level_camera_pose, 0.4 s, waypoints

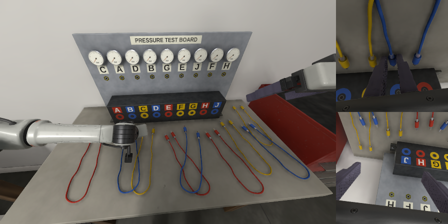R 342 212 312, -4 77 64, -100 0 -7, 128. L -171 468 363, -17 77 62, -97 0 -26, 20. Base. Head -4 42. Camera 485, 0 67 74, 100 0 0
R585553328496577564400500493128 L457617341483577562403500474020 B500500500 E500500

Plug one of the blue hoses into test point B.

L457617340484577562403500474000
